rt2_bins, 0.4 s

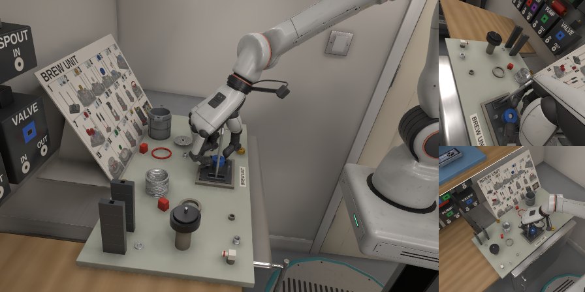R 553 47 902, -12 -10 -99, 75 65 -16, 20, tips 21 37 155, 28 93 156, 9 63 99, -14 58 89, -31 58 80. Base. Camera 497 716 1342, 7 -86 -51, -98 -15 12

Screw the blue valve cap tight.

0 128 128 128 128 128 128 242 121 136 128 134 121 128 128 128 128 128 128 128 128 128 128 128 128 128
